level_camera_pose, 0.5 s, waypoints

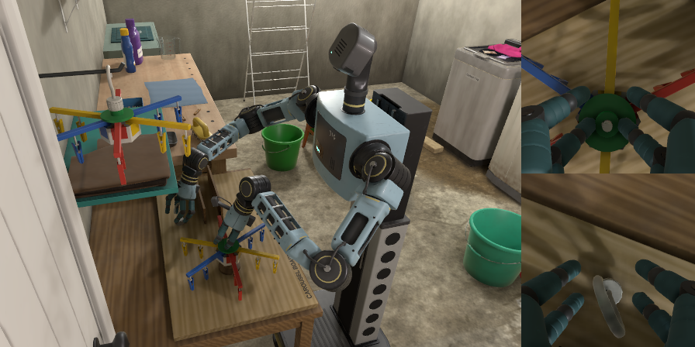R -289 909 1120, -34 90 -28, -62 0 78, 50, tips 19 -33 131, 19 33 131, -19 33 131, -19 -33 131. L -99 830 914, -42 90 6, 19 2 98, 33, tips 19 25 131, 19 -24 131, -19 -20 133, -19 18 133. Base. Camera 1750, 1 54 84, 100 -1 0
R428727530466590472438500578050t500500500i500500500m500500500r500500500 L475708478458590506519502598033t500500500i500500500m500500500r500500500 B500500500

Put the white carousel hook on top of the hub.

R426731529465590472438500578050t500499500m500501500 Li500499500m500508498r500492498
